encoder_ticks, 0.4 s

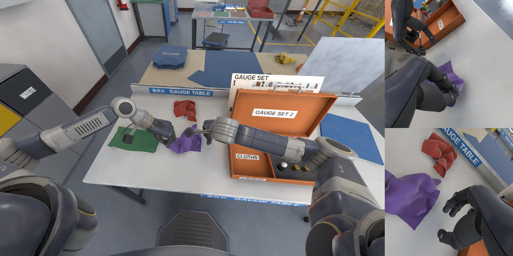R joints 29 66 -90 111 33 -85 69, 453 -32 93, 0 0 -100, 99 17 -1, 32, tips 15 23 124, 24 70 126, 6 70 125, -10 41 66, -21 39 60. L joints 62 75 -94 103 102 -63 -49, 409 147 95, 0 0 -100, -10 99 0, 0, tips 14 -41 124, 24 -48 125, 5 -50 125, -10 -43 56, -22 -42 51. Torso joints 553. Base. Head 5 52. Camera 108 7 607, 61 5 -79, 9 -100 0
2379,2801,1021,3309,2423,1081,2838,32,15,23,124,24,70,126,6,70,125,-10,41,66,-21,39,60,2752,2906,980,3225,3205,1330,1492,0,14,-41,124,24,-48,125,5,-50,125,-10,-43,56,-22,-42,51,553,0,0,2048,2105,2640

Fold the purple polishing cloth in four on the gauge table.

2379,2801,1020,3308,2422,1081,2838,32,15,23,124,24,70,126,6,70,125,-10,41,65,-21,39,60,2701,2930,1044,3140,3295,1206,1343,0,20,-77,104,18,-31,116,5,-35,115,-10,-43,56,-22,-42,51,553,0,0,2048,2105,2640
